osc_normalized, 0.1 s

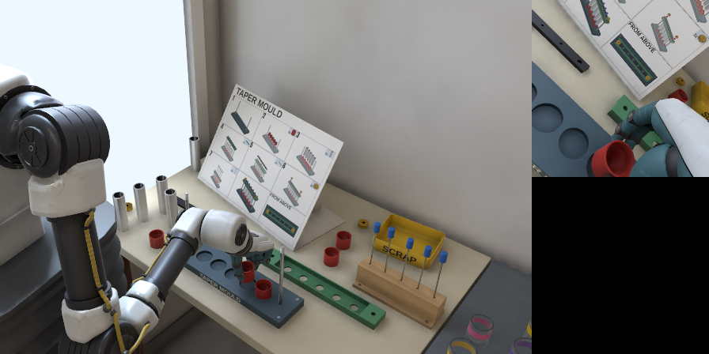R 349 -276 844, 0 0 -100, 100 1 0, 30, tips 15 24 124, 24 70 125, 6 69 125, -10 43 56, -22 42 51. Base. Camera -439 -762 1729, 72 40 -56, 50 -87 1

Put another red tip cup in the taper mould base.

[0.001, 0.001, -0.005, 0.000, 0.000, 0.000, 0.68, 0.000, 0.000, 0.000, 0.000, 0.000, 0.000, 0.000, 0.000, 0.000, 0.000, 0.000, 0.000, 0.000, 0.000, 0.000, 0.000, 0.000, 0.000]
